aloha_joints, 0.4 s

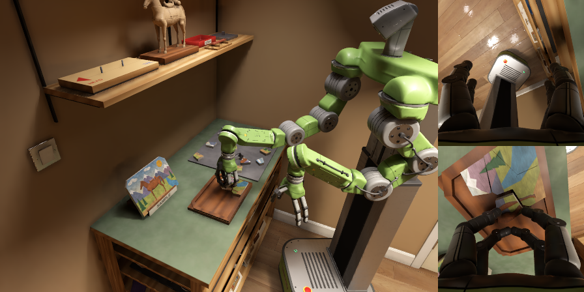R joints -19 23 39 43 136 127 25, 598 -19 873, 4 3 -100, -63 78 0, 32, tips 18 -23 146, 18 25 147, -18 5 141, -18 -7 141. L joints -4 -50 79 88 109 160 -128, 357 181 908, 0 0 -100, 49 -87 0, 126, tips 18 74 147, 18 -74 147, -18 -74 147, -18 74 147. Torso joints 703. Base. Camera 653 965 1680, -2 -85 -52, -100 1 1
[-0.063, -0.866, 1.386, 1.528, 1.904, 2.796, -2.230, 1.00, 0.018, 0.074, 0.147, 0.018, -0.074, 0.147, -0.018, -0.074, 0.147, -0.018, 0.074, 0.147, -0.326, 0.396, 0.673, 0.750, 2.374, 2.211, 0.438, 0.26, 0.018, -0.023, 0.146, 0.018, 0.025, 0.147, -0.018, 0.005, 0.141, -0.018, -0.007, 0.141, 0.703, 0.000, 0.000, 0.000]

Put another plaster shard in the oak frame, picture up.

[-0.063, -0.866, 1.385, 1.528, 1.904, 2.796, -2.230, 1.00, 0.018, 0.074, 0.147, 0.018, -0.074, 0.147, -0.018, -0.074, 0.147, -0.018, 0.074, 0.147, -0.326, 0.391, 0.672, 0.755, 2.376, 2.204, 0.441, 0.14, 0.018, -0.004, 0.139, 0.018, -0.004, 0.136, -0.018, -0.002, 0.138, -0.018, 0.001, 0.138, 0.703, 0.000, 0.000, 0.000]
